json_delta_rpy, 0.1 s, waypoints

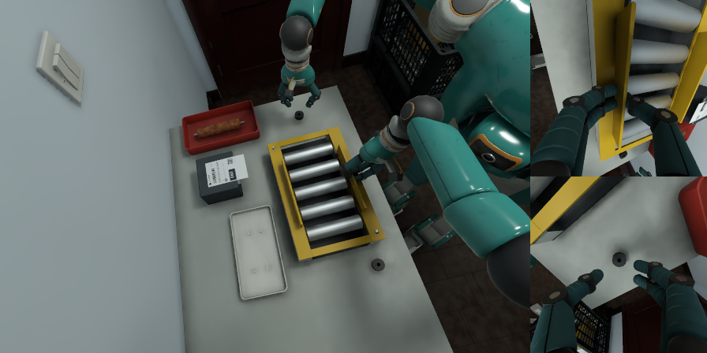R 334 -423 882, -1 0 -100, 64 -76 -1, 42, tips 0 -30 145, 12 29 146, -12 29 147. L 357 -146 878, 40 -14 -90, 86 -29 43, 1, tips 0 10 145, 12 -8 146, -12 -8 146. Base. Camera 634 30 1547, -12 -41 -90, -84 52 -13

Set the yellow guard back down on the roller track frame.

{"right": {"position": {"x": 0.2, "y": -0.8, "z": 1.0}, "thumb": {"thumb_x": 0.0, "thumb_y": -0.1, "thumb_z": 0.0}, "index": {"index_x": 0.0, "index_y": -0.1, "index_z": 0.0}, "middle": {"middle_x": 0.0, "middle_y": -0.2, "middle_z": -0.3}}, "left": {"position": {"x": 0.2, "y": -0.1, "z": -3.5}, "rotation": {"roll": 0.7, "pitch": -0.4, "yaw": 0.3}, "grip": 0.00, "thumb": {"thumb_x": 0.0, "thumb_y": -31.6, "thumb_z": -21.8}, "index": {"index_x": 0.0, "index_y": 21.3, "index_z": -11.0}, "middle": {"middle_x": 0.0, "middle_y": 20.4, "middle_z": -9.7}}, "base": {"forward": -0.1, "left": 0.2, "turn_left": 0.0}}
